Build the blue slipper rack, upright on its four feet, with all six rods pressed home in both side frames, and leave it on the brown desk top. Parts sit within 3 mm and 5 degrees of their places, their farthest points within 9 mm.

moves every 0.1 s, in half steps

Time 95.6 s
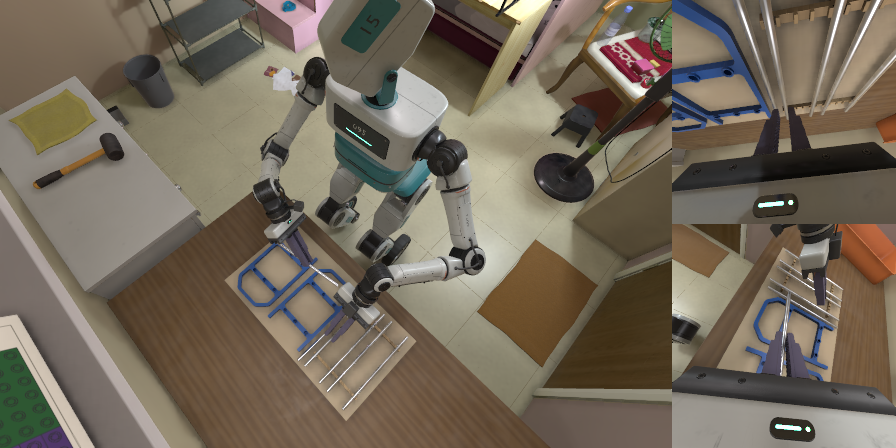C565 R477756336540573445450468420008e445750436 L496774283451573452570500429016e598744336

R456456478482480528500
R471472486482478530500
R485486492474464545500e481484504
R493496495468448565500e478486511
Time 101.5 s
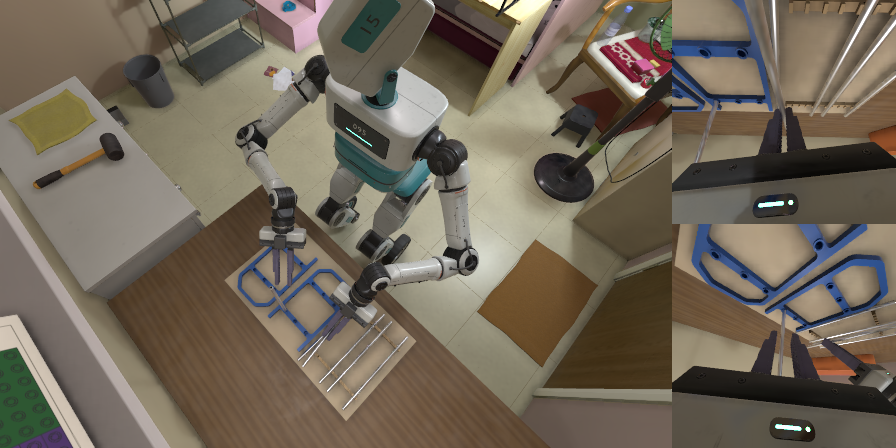C565 R460756322498570428599493490026e428729436 L492769284450573453578515439008e593746336

R491486592500516466500 L462414515520474519500
R485482589502516464500 L464420514520474517500
R487482569504514464500 L472438511520474517500
R494488546505518460500 L481462508522472521500
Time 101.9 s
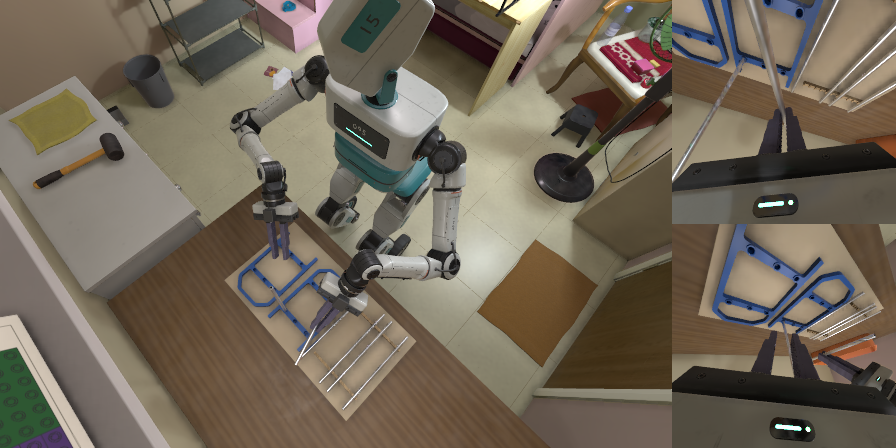C565 R457752341508570429592467479026e421732453 L484751287450573454585534460008e578745333

R501494522509530445500 L489482505539462531500
R503498506513544429500e515530508 L496494503555450543500
R504502500517550424500 L498502504561444544500
R506502501521550424500 L498502504565444542500
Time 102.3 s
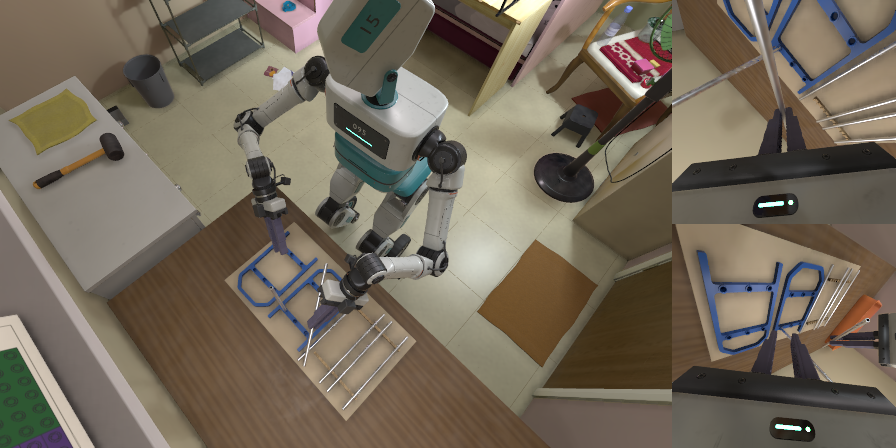C565 R458752344520569431562436455026e424737456 L483749288444573461579561501008e572750338

R506500501523550424500 L497500506568446539500e478516517
R506498501527548425500 L497500506568446535500
R506498501531548425500 L498500504571444533500e485506508
R506500501533548426500 L496500503573446531500
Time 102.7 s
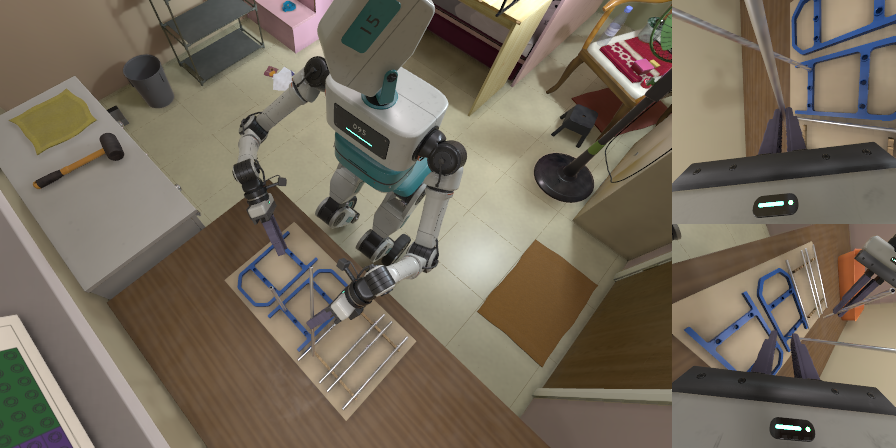C565 R459751344537567435490434426026e427741454 L482749290435572476540560570008e567753341

R506500503537548428500 L498498504573446527500e485502506
R503498504539544432500 L495498507572450523500e488500503
R502494518531530445500 L483500510557460515500e477500507
R495490538523518461506 L464506514537470509500
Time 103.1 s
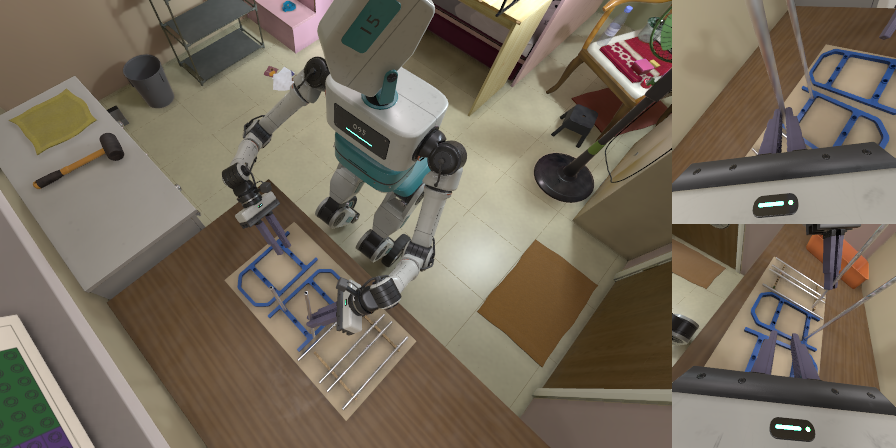C565 R460751345549563439444469423026e429744453 L481749291429569486503523597008e563753343

R486482563520514470500 L443510523528474505500
R484478581518512472508e489506555 L432512528524478505500
R485482571513508479500e494506550 L449512520516486502500
R490488547510504487500 L472512511
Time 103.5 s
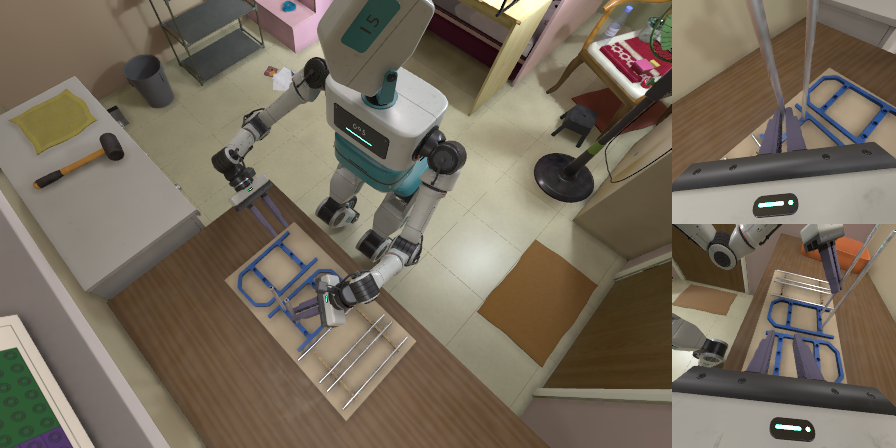C565 R456747361557559443431497428034e427745464 L467752296429569488484500599008e553754347

R497494522 L489508505
R499498506 L498504502
hold
R500500500
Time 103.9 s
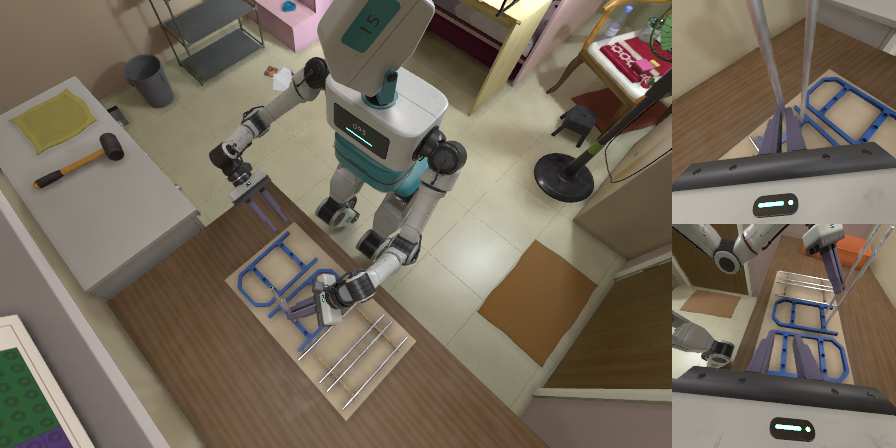C565 R456746364558559444431500428034e427745466 L466753296429569488484500599008e553754348

hold
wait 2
L500504500500500502500
L498508498
L498510500
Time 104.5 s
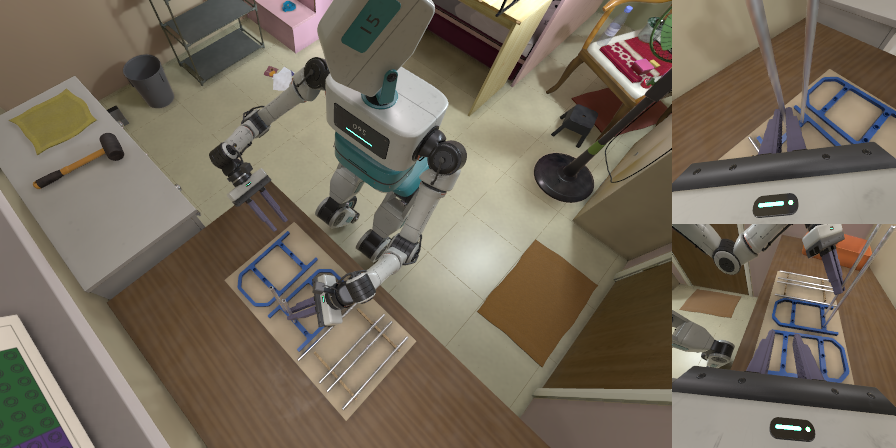C565 R456746364558559444431500428034e427745466 L466754296428569488484500599008e553754348

L500512500
L500516500
L502518500502500498500
L502522500502500496500
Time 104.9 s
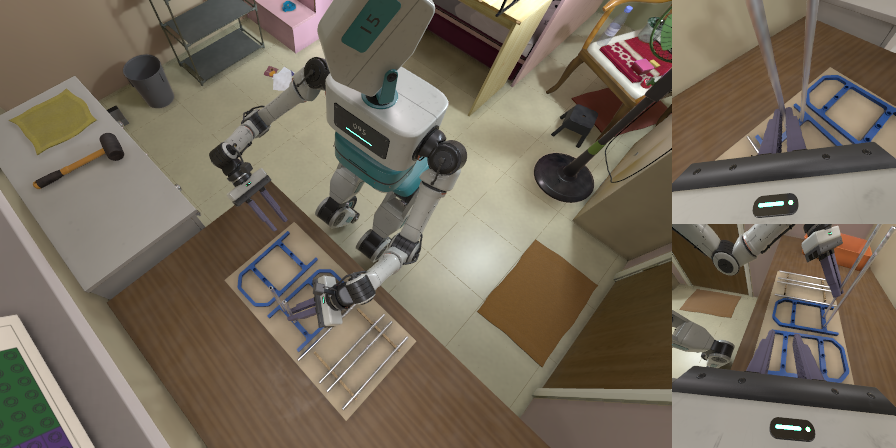C565 R456746364558559444431500428034e427745466 L466756296428568488484500599008e554755349

L502528500
L502532500503500494500
L502532500
L502530500
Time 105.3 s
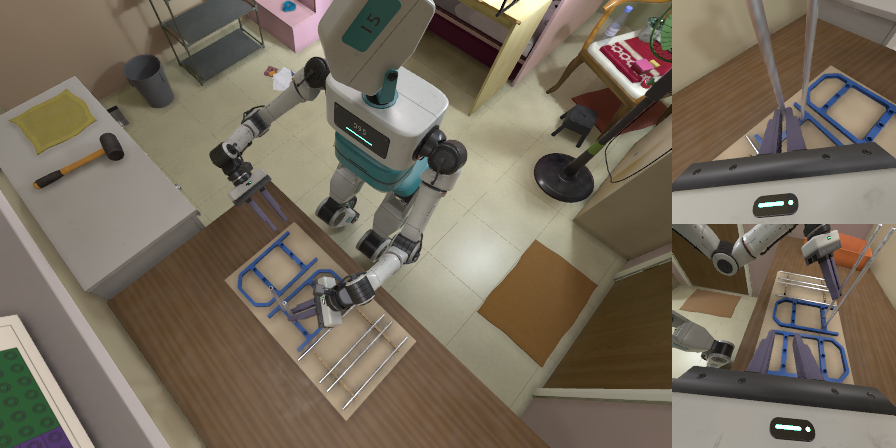C565 R456746364558559444431500428034e427745466 L466758296428568488484500599008e554756349

hold
hold
L502534500
L502538500505500493500
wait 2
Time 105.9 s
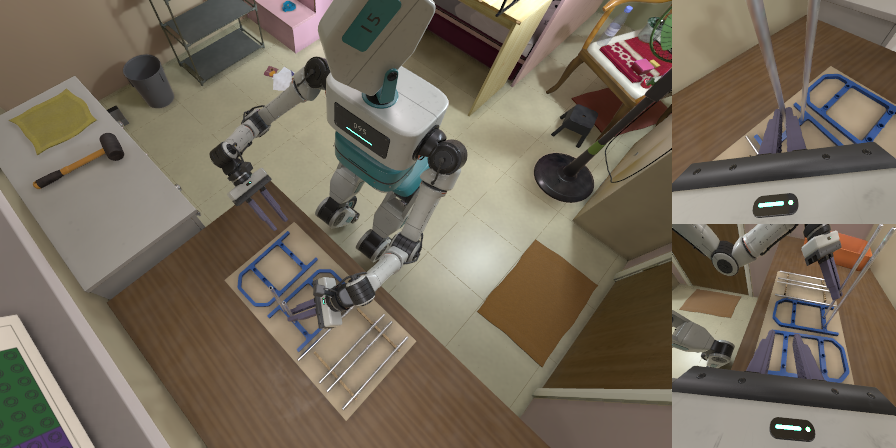C565 R456746364558559444431500428034e427745466 L466758296428568489484499599008e554756350

L502520500503500494500
L502504502500500498500
L501500504
L499498506
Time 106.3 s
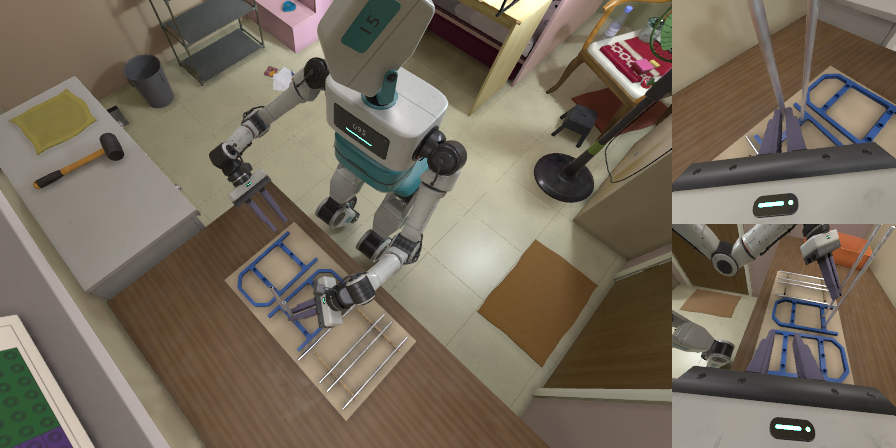C565 R456746364558559444431500428034e427745466 L466758296428568488484500599008e555756350

L497498508
L495500509500500500515
hold
hold
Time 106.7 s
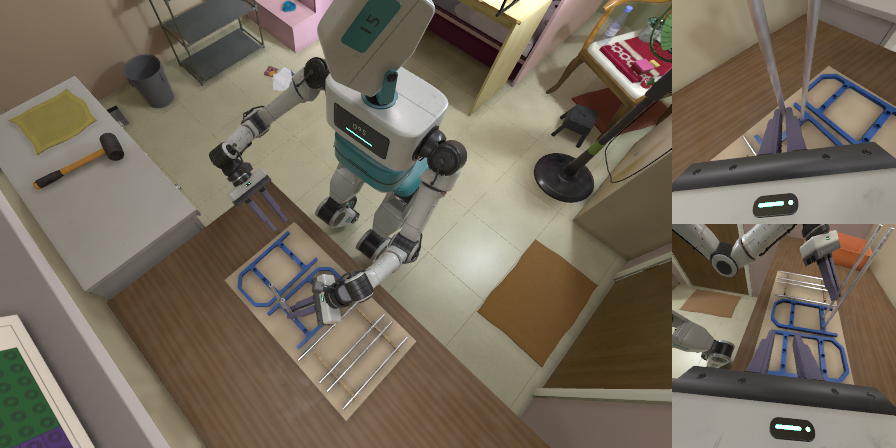C565 R456746364558559444431500428034e427745466 L465758298428569489484500599008e554757350

hold
hold
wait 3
L514500502
L530502502498500500500
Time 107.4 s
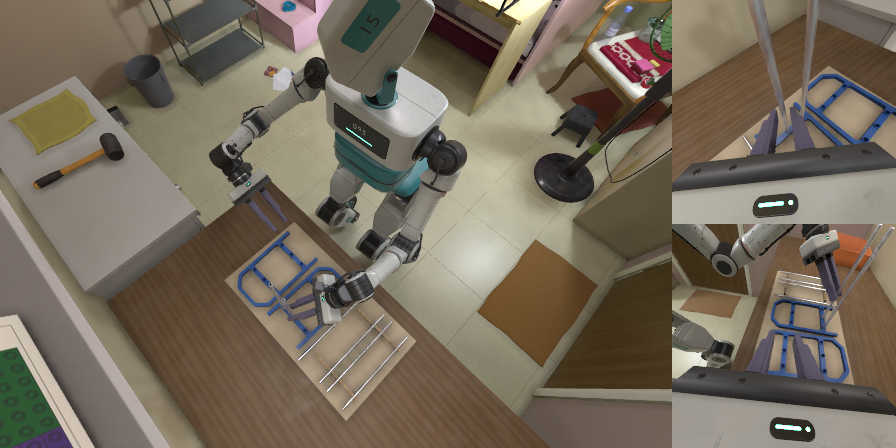C565 R456746364558559444431500428034e427745466 L466758298428569489484499599023e555757350

L551510496496502500500
L564520488494506499500
L554524485486514498500
L534522484474524495500
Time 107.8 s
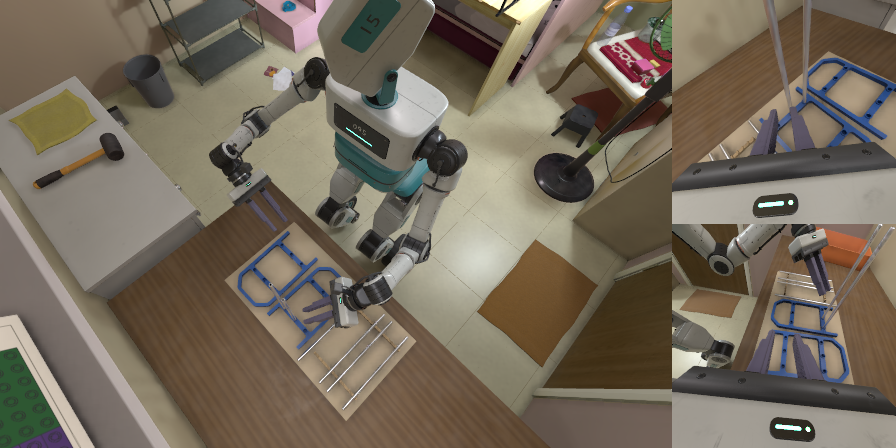C565 R456746364558559444431500428034e427745466 L478761296428568488489506599023e565760351

L518514488451538488500
L507506493432548482500e536494482
L503502494424554477500e535488478
L503500494425556473500
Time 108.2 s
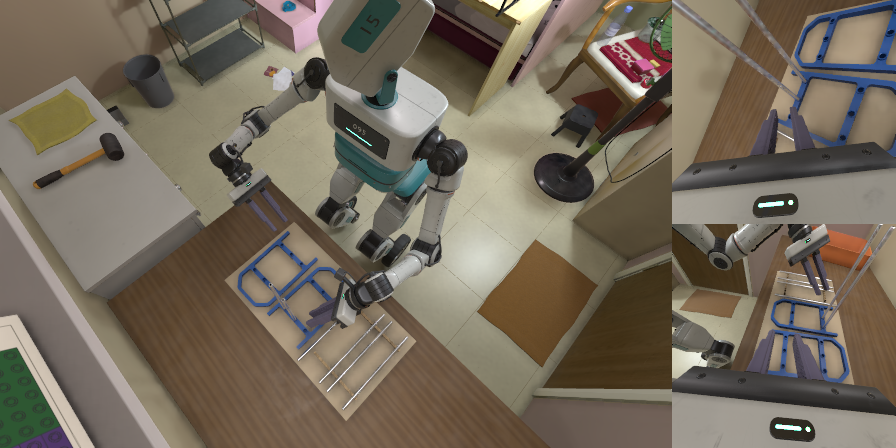C565 R456746364558559444431500428034e427745466 L481763294432571480526549583023e573759347

L503500494427556471500
L502502496429556469493
L502500496430556465500
L502498496432556461500
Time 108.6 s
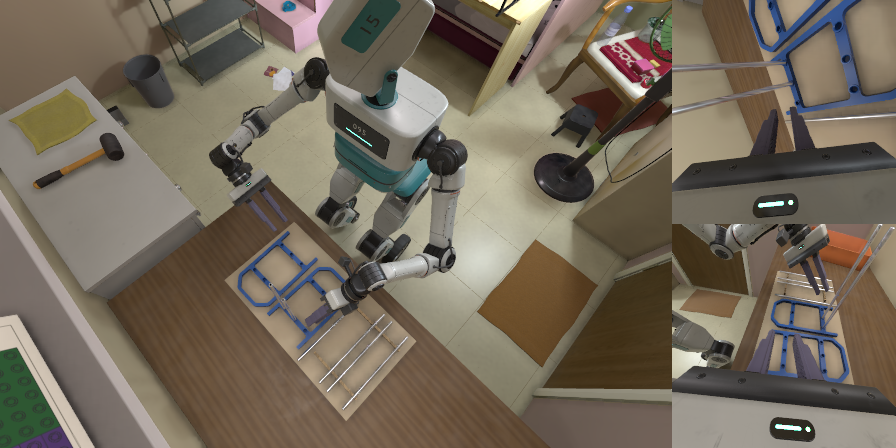C565 R456746364558559444431500428034e427745466 L481764293438572470563569536023e581753341

L502500496434556460500
L503500494435556458500
L502500496437558454500
L504502497443556453500
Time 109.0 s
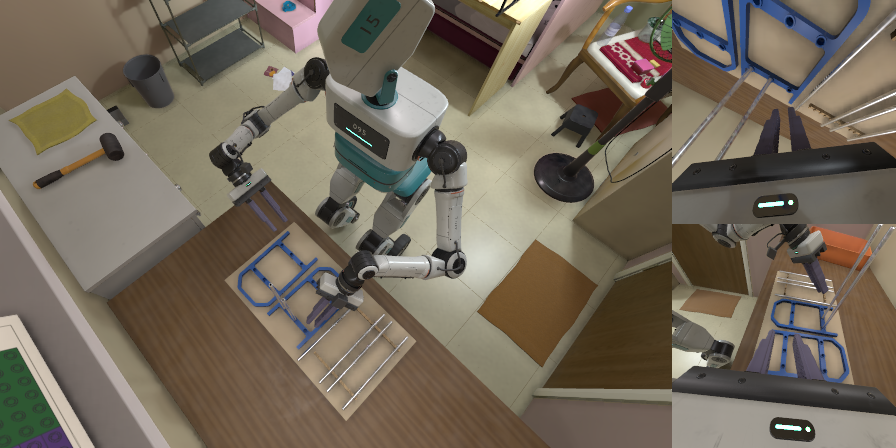C565 R456746364558559444431500428034e427745466 L482763292447573457584545471016e585745334

L509510493458544465500
L516520488475532477500
L527536481482528482500
L535548478484526484500
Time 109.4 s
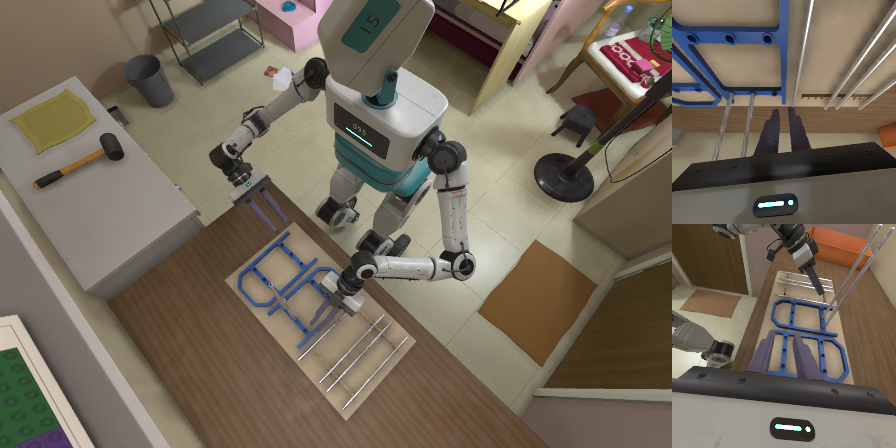C565 R456746364558559444431500428034e427745466 L486768289451573452575508435016e590740331

L530542482487518490500
L520528486495510495500
L509514493498504498500
hold
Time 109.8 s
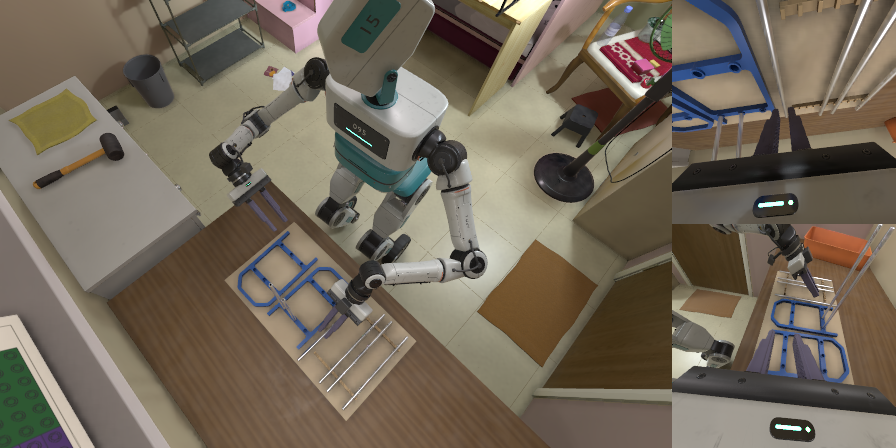C565 R456746364558559444431500428034e427745466 L490775286450573453569500427016e597739332

hold
hold
L500518502
L500536500
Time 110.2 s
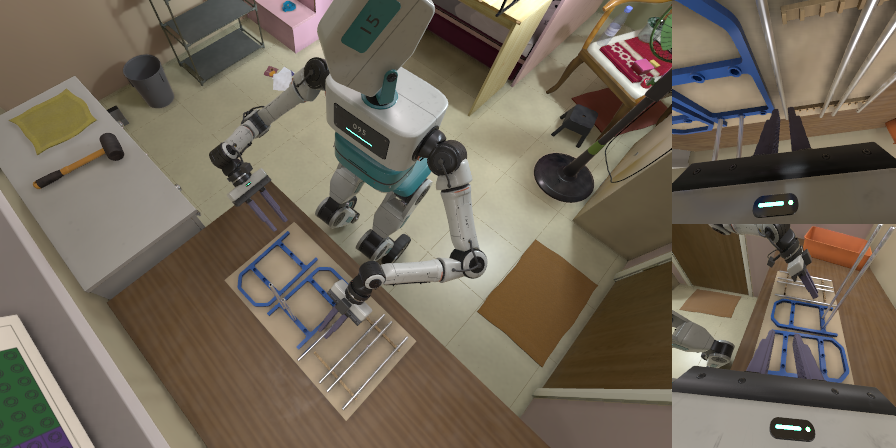C565 R456746364558559444431500428034e427745466 L490776287450573453569500428016e597740332

L500540500
L500534500
L500524500
L500514498
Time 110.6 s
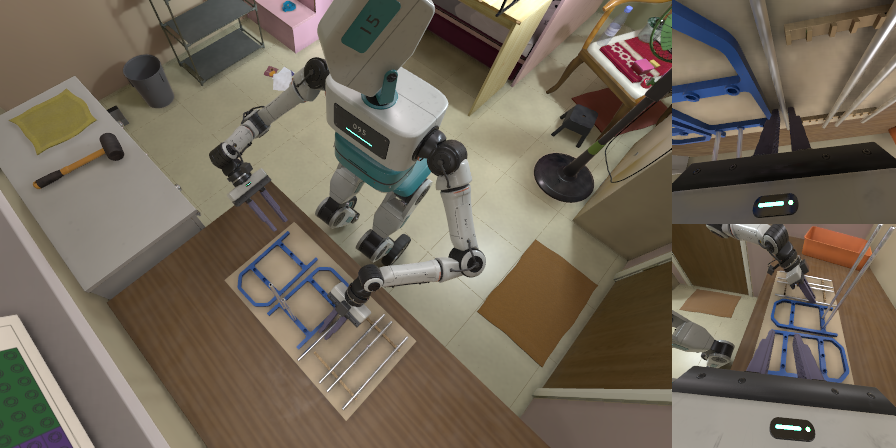C565 R456746364558559444431500428034e427745466 L490784286450573453569500428016e597742334

hold
hold
L500502502500500500484
hold
hold
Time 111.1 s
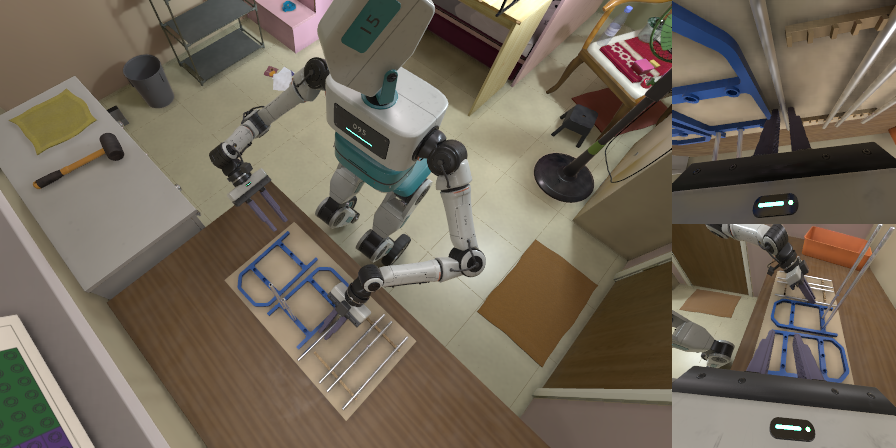C565 R456746364558559444431500428034e427745466 L490784286450572452569500428016e597742334

hold
hold
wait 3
L500492500
L502478500
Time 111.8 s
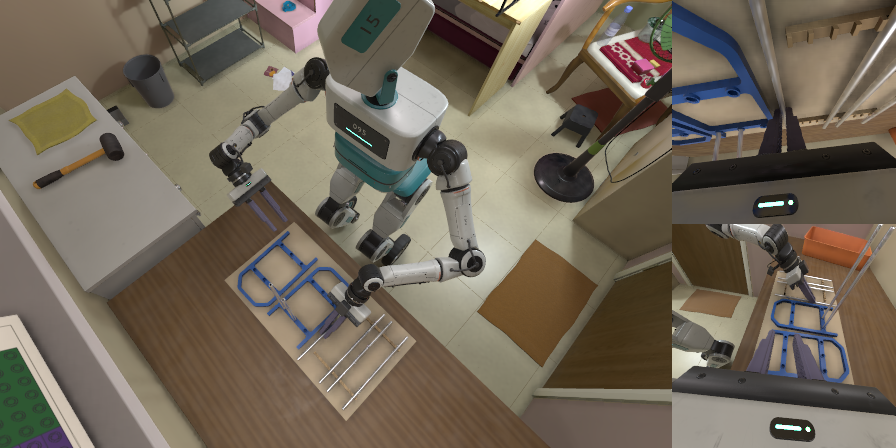C565 R456746364558559444431500428034e427745466 L490784287450572452569500428008e597742334

L502452498
L502432498502498500500
L504418499509488507500
L508410499516478514500
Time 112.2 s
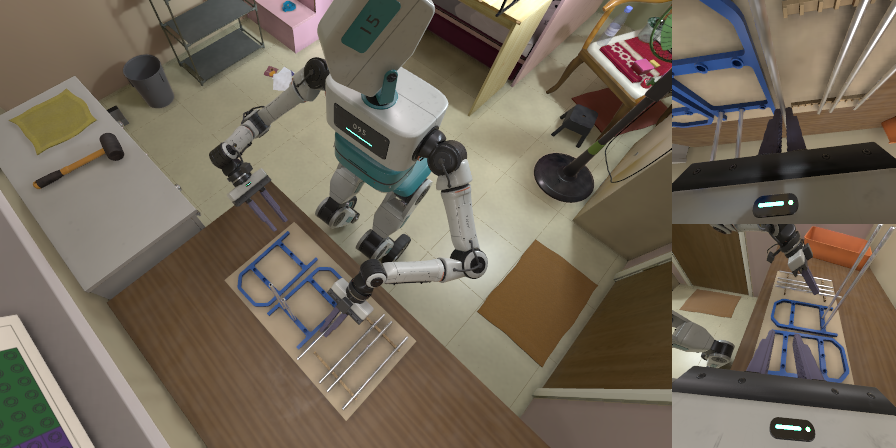C565 R456746364558559444431500428034e427745466 L491770287450573453572504430008e597738331

L510408499520474519500
L510414501520474519500
L506434501520474519500
L502458500524472521500
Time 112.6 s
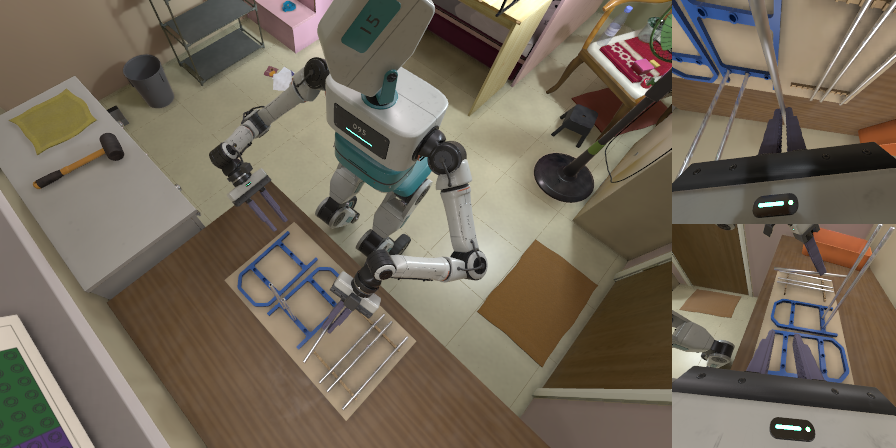C565 R456746364558559444431500428034e427745466 L493752287449573454582524448008e595735329

L500480502540460531500
L498494504559446544500
L498500504569438549500
L498502504571438545500
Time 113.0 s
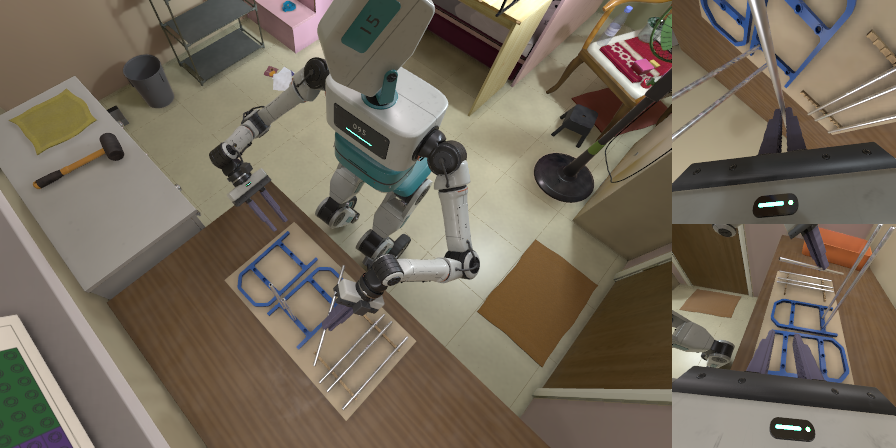C565 R456746364558559444431500428034e427745466 L493749287444573461581557490008e592741332

L496502503572438541500
L498500504574438537500
L497500506576438534500
L497500506579440532500
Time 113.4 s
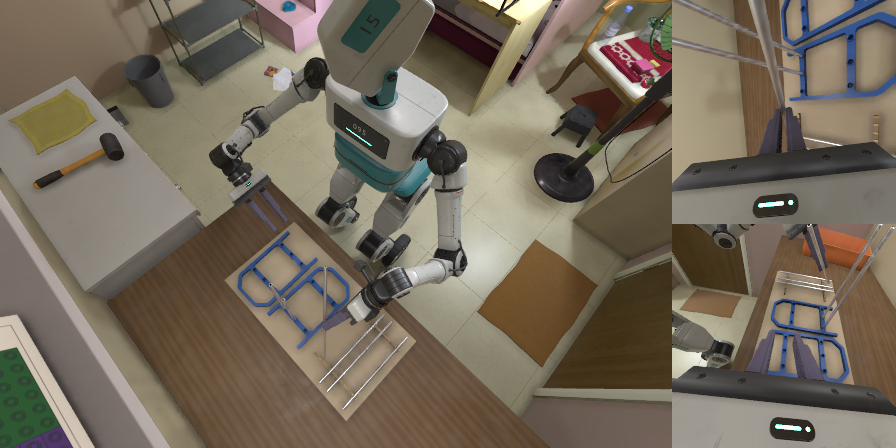C565 R456746364558559444431500428034e427745466 L492749288435572476543561567008e585748336

L497500506581440528500
L496500503578442524500
L479500504559456515500
L462504501537468509500
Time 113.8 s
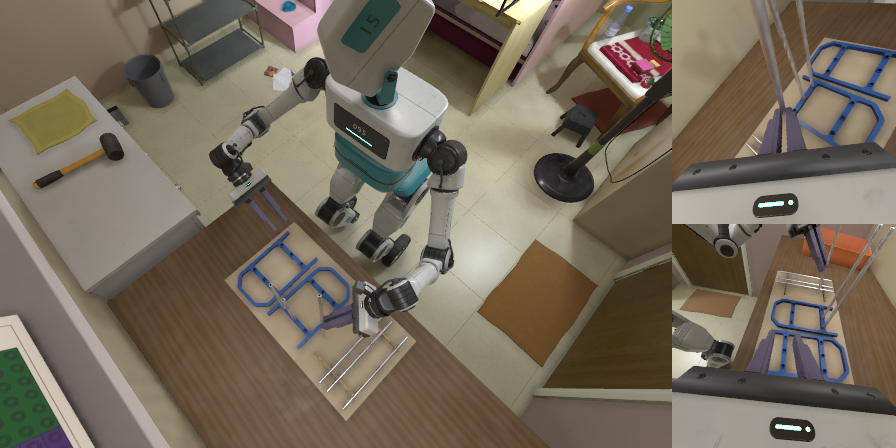C565 R456746364558559444431500428034e427745466 L490749289429570487499517599008e577752339

L443510501526474505500
L433514502522478505500
L447514502514488502500
L472510501
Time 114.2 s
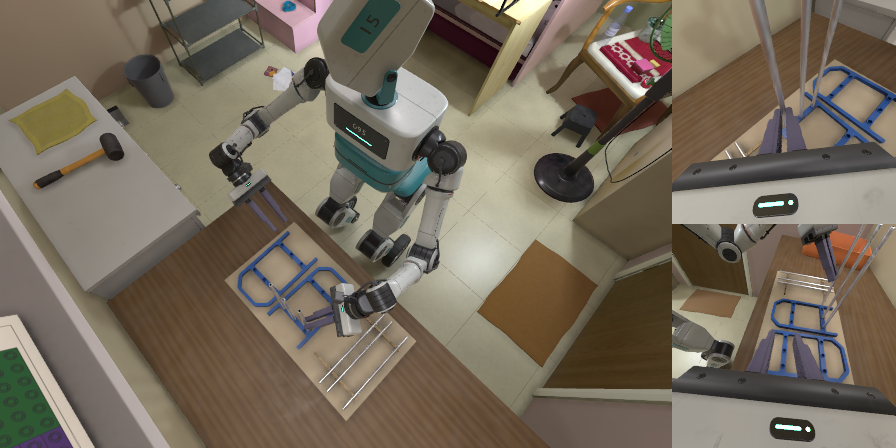C565 R456746364558559444431500428034e427745466 L478752290429569488484501599008e566751340

L490506499
hold
L500500500
hold
hold
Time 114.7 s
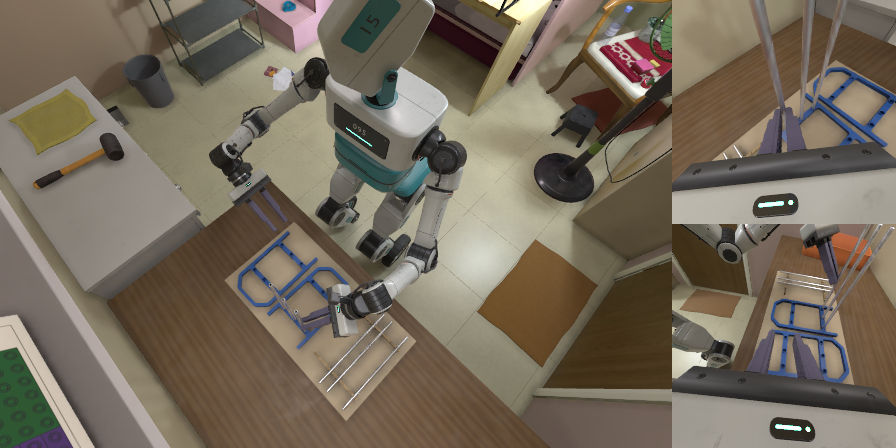C565 R456746364558559444431500428034e427745466 L476753290429570488484500599008e566752340

L500502500500500502500
L500506500502500502500
L500512500
L500514498
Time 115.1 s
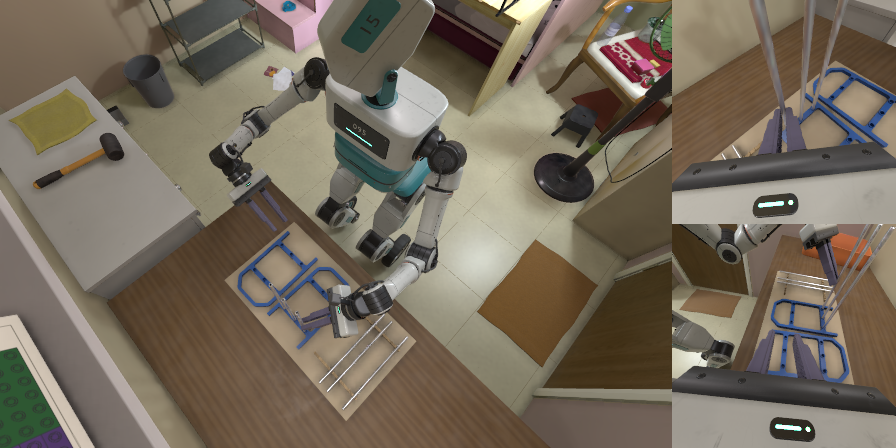C565 R456746364558559444431500428034e427745466 L476754289428569489484499599008e566752341

L500518500
L502520500500500498500
L502524500
L502530500502500496500
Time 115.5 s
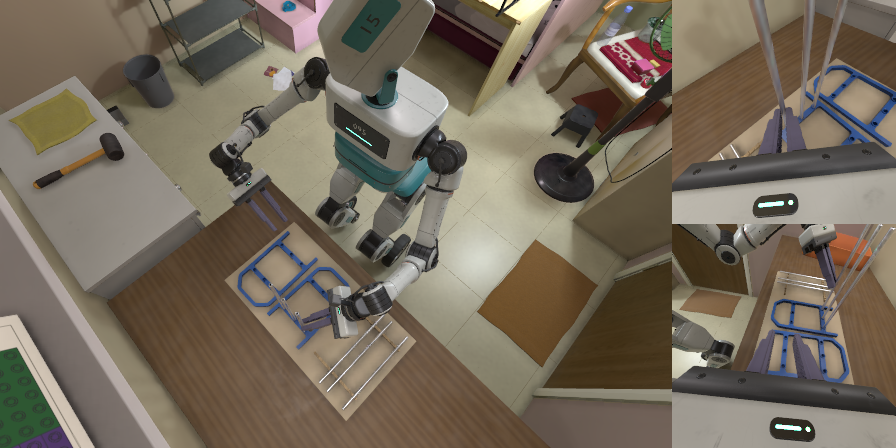C565 R456746364558559444431500428034e427745466 L476757289428569488484500599008e567753342

L502534500505500495500
L502536500
L502534502503500492500
hold
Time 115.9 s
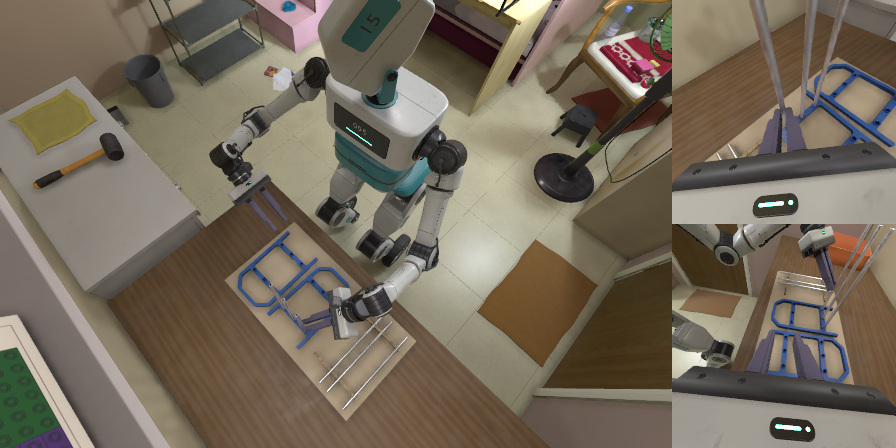C565 R456746364558559444431500428034e427745466 L476759289428568489484499599008e567754343

hold
hold
L502512502502500496500
L502502502500500500515
L502500500
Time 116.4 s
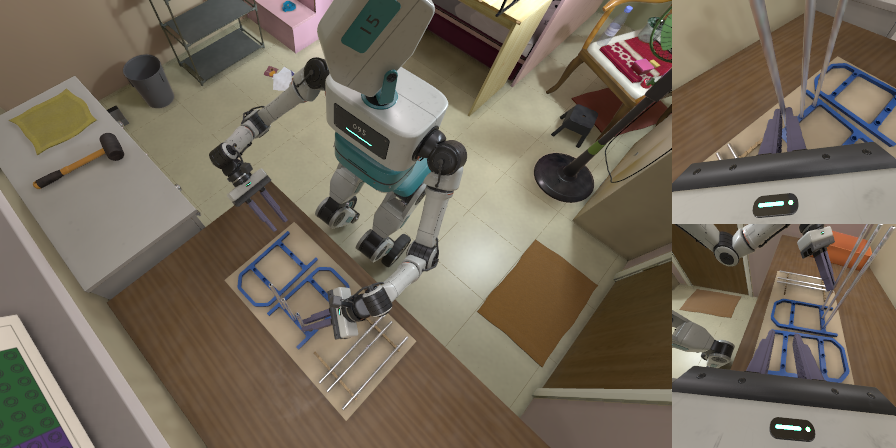C565 R456746364558559444431500428034e427745466 L476759289428568488484499599008e568755343

L500498500
hold
hold
hold
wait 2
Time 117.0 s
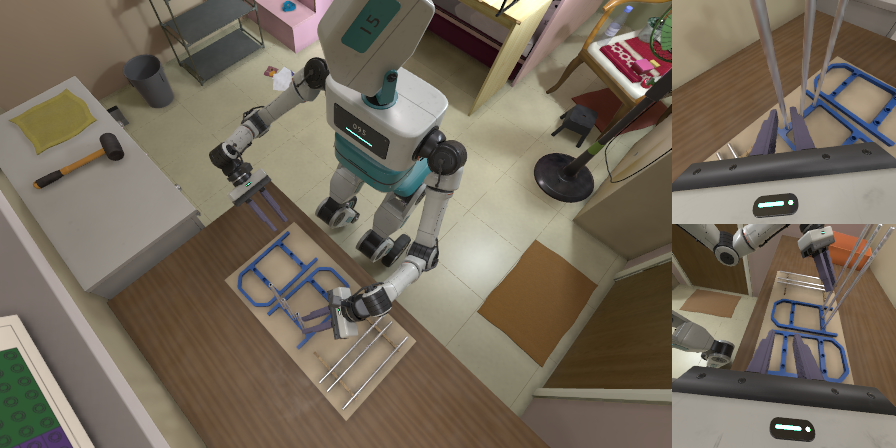C565 R456746364558559444431500428034e427745466 L476759289428569489484499599023e568754343

L518502502
L536502500
L558510489496504500500
L571520477492508499500
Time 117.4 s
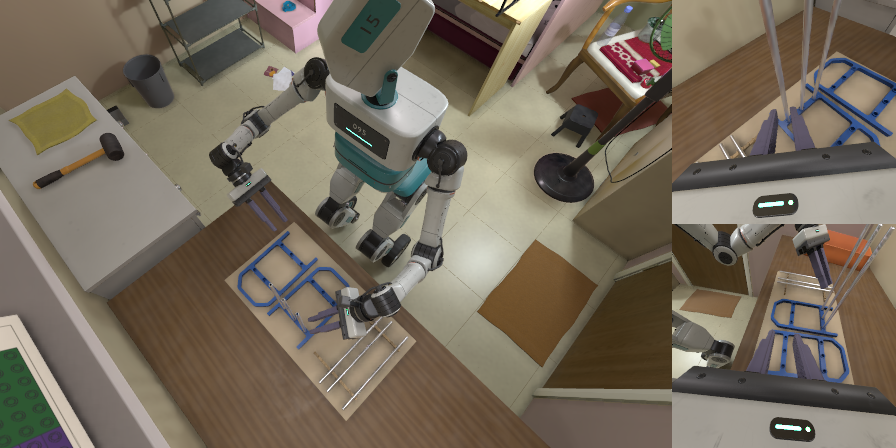C565 R456746364558559444431500428034e427745466 L484760289428569488485501599023e573756343

L564520470484516498500
L542518471472526495500e533496496
L521510480451536488500
L507506491432546482500
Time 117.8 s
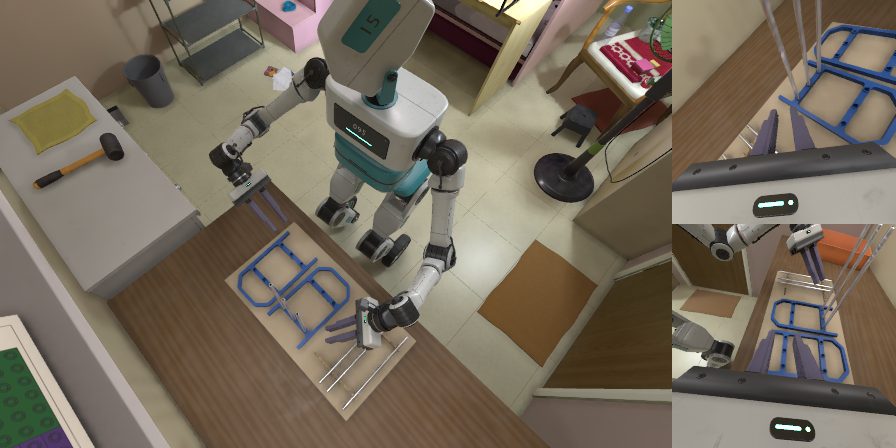C565 R456746364558559444431500428034e427745466 L494764283429569486504524597023e582755343

L502502496424552479500
L502500496423552474500
L503500494425552473500
L503500494427554469500
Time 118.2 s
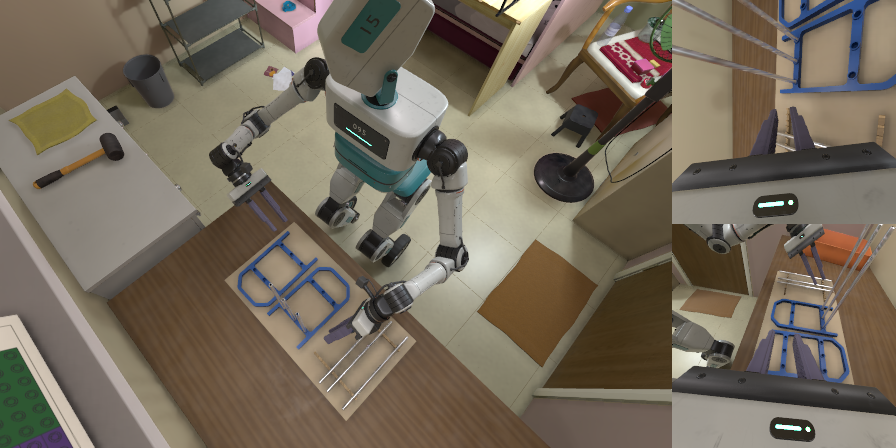C565 R456746364558559444431500428034e427745466 L495764282434571474542563565023e591752341

L503500494428554465500
L500498496430554463500
L502498496432552459500
L503500494433552455500
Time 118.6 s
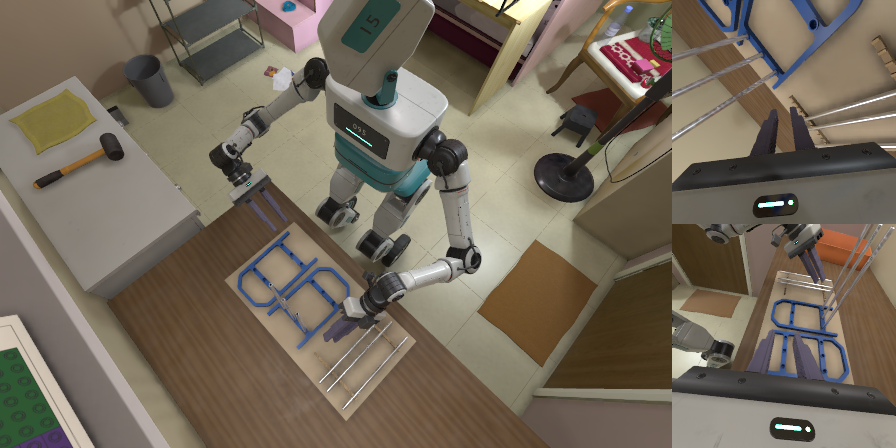C565 R456746364558559444431500428034e427745466 L495764281441571461576565503023e597745337

L503500494435554454500
L505500495441550454500
L513508490456540464500
L522518483473532474500
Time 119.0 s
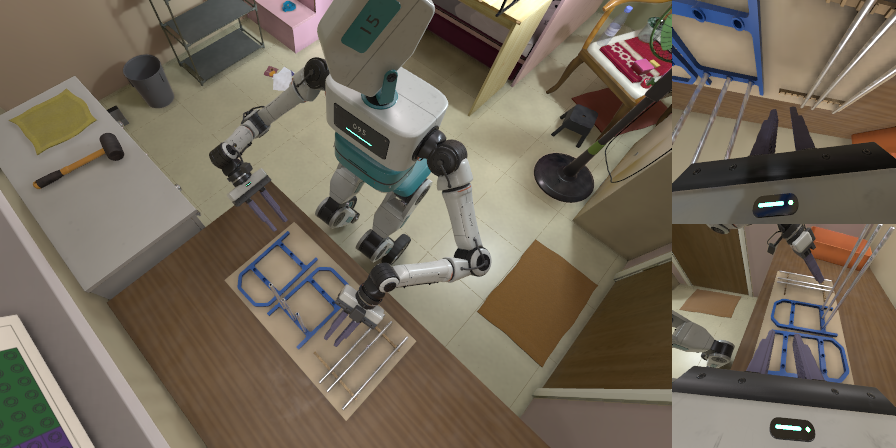C565 R456746364558559444431500428034e427745466 L497764279448569449581521445023e601739333

L538534470480526479500
L547542461482524484500
L540536467487518488500
L527524477493510493500
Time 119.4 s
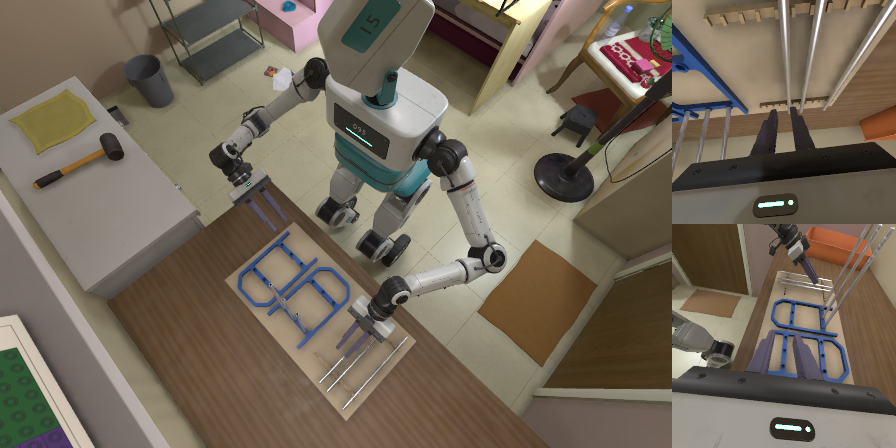C565 R456746364558559444431500428034e427745466 L506772272448569449571502430023e610734334

L513512490
hold
L500500500500500500500
hold
L500504502
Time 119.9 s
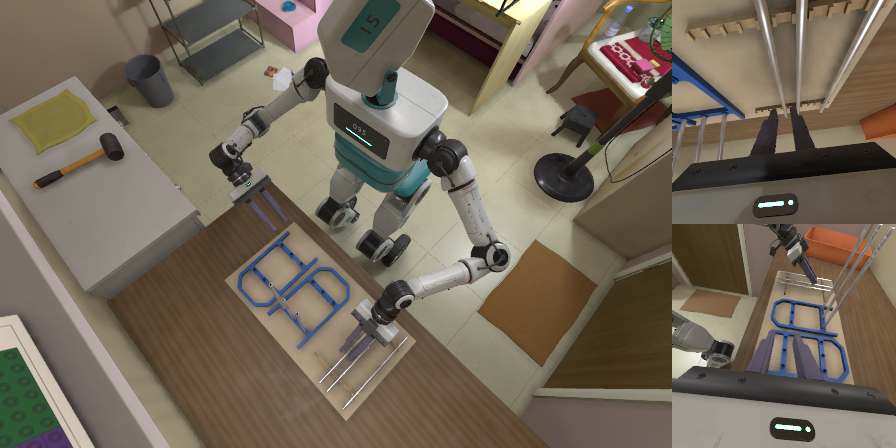C565 R456746364558559444431500428034e427745466 L507774271448569449570500429023e611733334

L500520502
L500536500
L500540500
L500534500
